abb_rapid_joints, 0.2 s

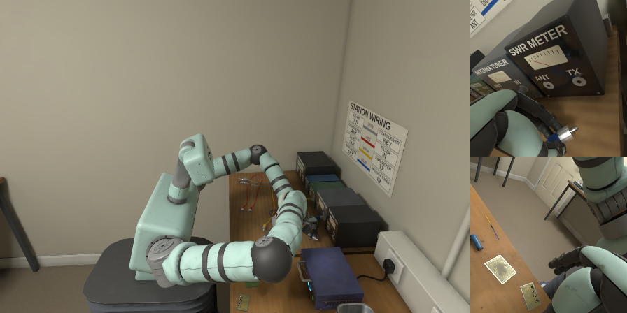R joints 128 56 -93 107 -96 138 5, 421 -158 170, 6 -16 -98, -94 -34 0, 81, tips 13 -10 103, 18 89 104, 3 90 105. L joints 123 41 -110 93 -136 88 -71, 640 98 41, 14 -12 -98, -68 -74 -1, 10, tips 11 -27 104, 21 -48 106, 5 -50 105. Torso joints 104. Base. Camera 321 -756 822, 0 91 -42, 100 -2 -4
T_ROB_R: MoveAbsJ [127.6,56.4,-93.1,106.7,-96.5,138.2,5.4], vmax, fine, tool0;
T_ROB_R: g_MoveTo 80.6;
T_ROB_R: Set_thumb [12.7,-10.4,103.3];
T_ROB_R: Set_index [17.8,89.0,104.3];
T_ROB_R: Set_middle [3.4,89.7,105.3];
T_ROB_L: MoveAbsJ [123.1,41.1,-110.4,93.3,-136.1,88.4,-70.6], vmax, fine, tool0;
T_ROB_L: g_MoveTo 9.8;
T_ROB_L: Set_thumb [11.4,-26.7,104.4];
T_ROB_L: Set_index [20.8,-47.9,105.9];
T_ROB_L: Set_middle [5.4,-50.3,104.7];
Set_torso [104.0];
Set_base [0.0,0.0,0.0];

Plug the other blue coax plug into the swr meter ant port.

T_ROB_R: MoveAbsJ [127.5,56.4,-93.2,106.6,-96.5,138.1,5.3], vmax, fine, tool0;
T_ROB_R: Set_thumb [12.6,-10.3,103.3];
T_ROB_R: Set_middle [3.4,89.6,105.3];
T_ROB_L: MoveAbsJ [124.4,38.8,-110.8,88.6,-132.4,95.6,-68.1], vmax, fine, tool0;
T_ROB_L: g_MoveTo 0.0;
T_ROB_L: Set_thumb [13.6,-36.7,101.2];
T_ROB_L: Set_index [19.1,-40.9,103.2];
T_ROB_L: Set_middle [4.9,-46.8,103.2];
Set_base [0.1,0.0,0.0];
